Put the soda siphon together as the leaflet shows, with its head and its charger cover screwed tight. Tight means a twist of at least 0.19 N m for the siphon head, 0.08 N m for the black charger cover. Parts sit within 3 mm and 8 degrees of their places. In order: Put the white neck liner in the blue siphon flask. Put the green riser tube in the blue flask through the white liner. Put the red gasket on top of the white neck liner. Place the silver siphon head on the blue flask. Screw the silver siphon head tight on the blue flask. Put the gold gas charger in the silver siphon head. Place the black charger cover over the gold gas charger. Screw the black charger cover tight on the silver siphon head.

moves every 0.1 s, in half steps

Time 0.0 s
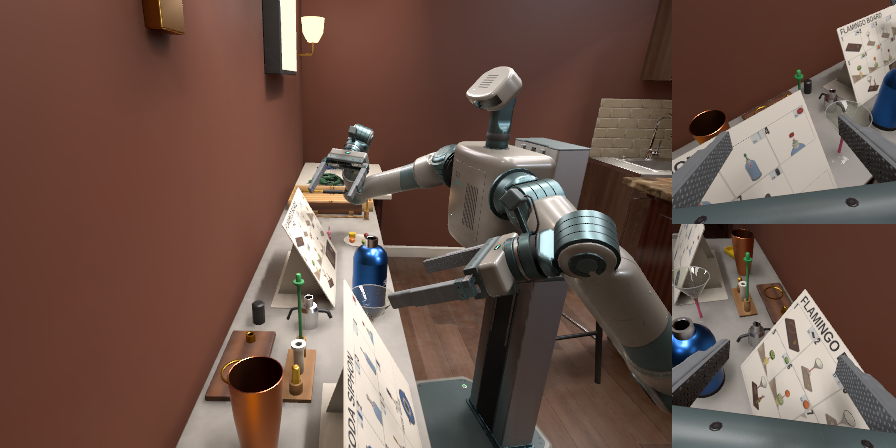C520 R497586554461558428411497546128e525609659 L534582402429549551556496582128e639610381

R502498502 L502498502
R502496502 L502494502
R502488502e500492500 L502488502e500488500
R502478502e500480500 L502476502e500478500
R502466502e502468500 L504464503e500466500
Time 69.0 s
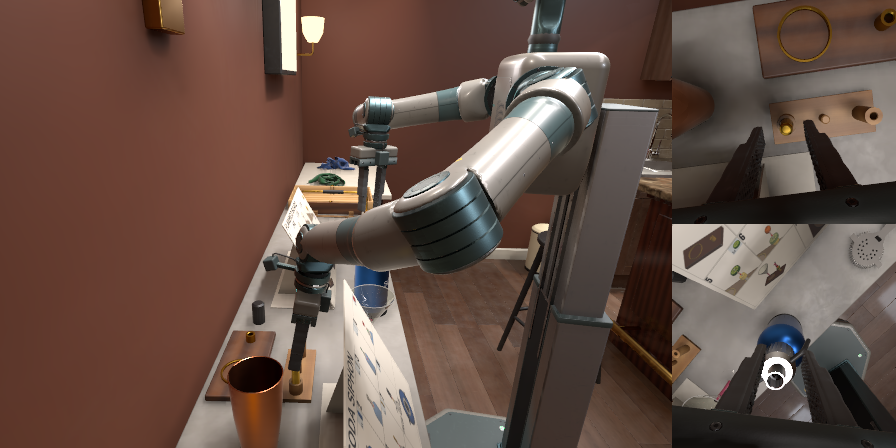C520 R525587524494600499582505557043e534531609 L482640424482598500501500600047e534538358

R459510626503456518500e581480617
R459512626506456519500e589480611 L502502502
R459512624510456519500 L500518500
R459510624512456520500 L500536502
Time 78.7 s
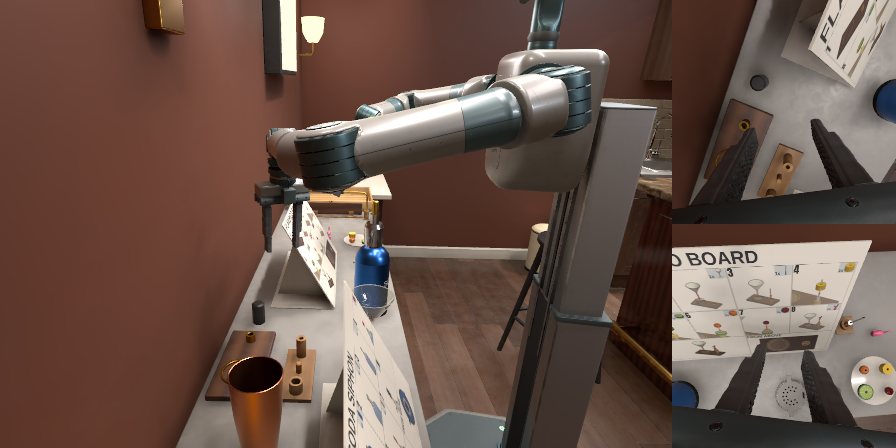C520 R504593583467594507523500597043e573522648 L466607489496600501587502549064e500530409

L444620517498516498500
L446620516500516498500
L446620516500516498500
L448616518500516498500
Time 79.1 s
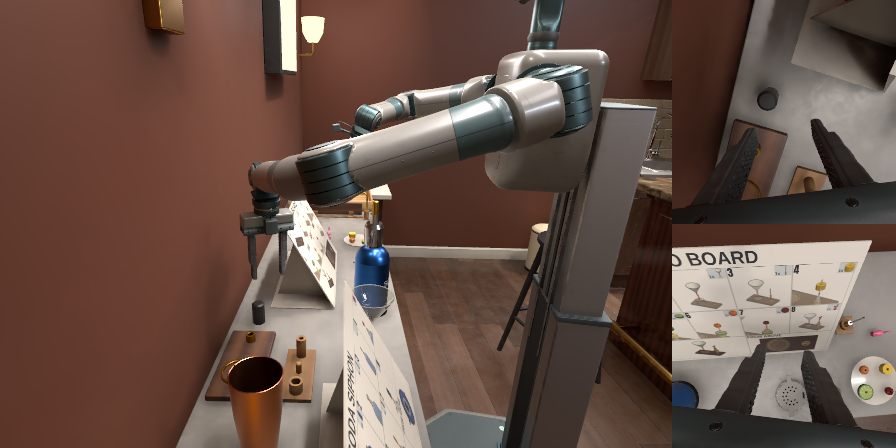C520 R504593583467594507523500597043e573522648 L458625491499600500591501541064e500540420

L456598515500514498500
L466576513500512500500
L481546508
hold
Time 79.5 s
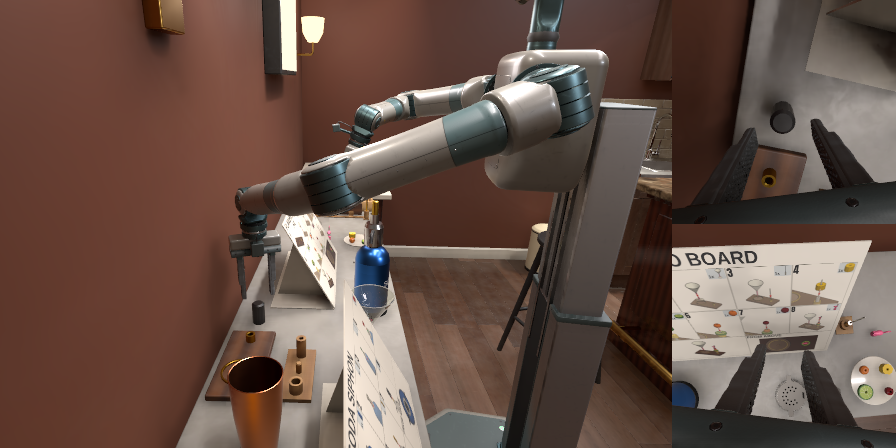C520 R504593583467594507523500597043e573522648 L449642494501600500594499533064e501547431

hold
L502500502
hold
hold
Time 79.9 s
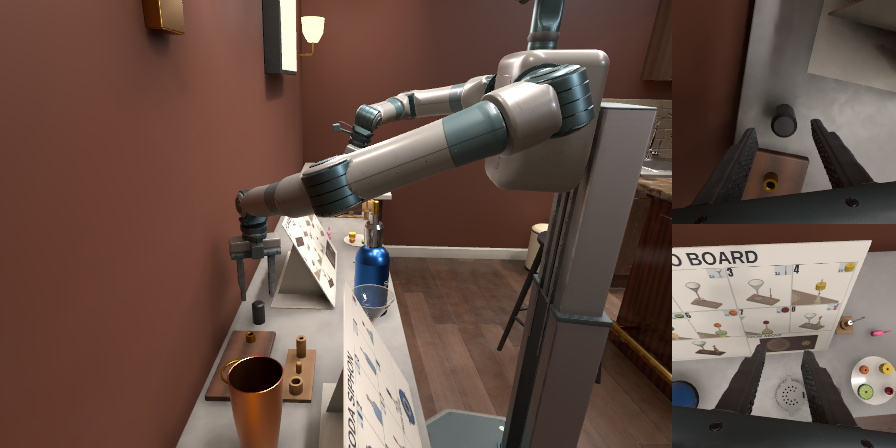C520 R504593583467594507523500597043e573522648 L449643494500600500594500533064e501547432

L502522500
L502546502
L504564499
L502564500
